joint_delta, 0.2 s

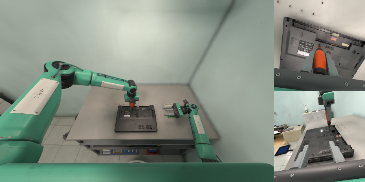R joints 10 18 6 79 -81 99 -90, 525 -229 118, -1 99 -12, 100 1 0, 50. L joints 91 15 -120 87 93 -60 -102, 587 37 127, -1 0 -100, 12 -99 0, 26. Torso joints 767. Base. Head 0 46. Camera 135 -1 760, 69 0 -72, 0 -100 0

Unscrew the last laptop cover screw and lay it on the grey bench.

R501500499496499500498500 L495498496498492507814474 T502 B500500500
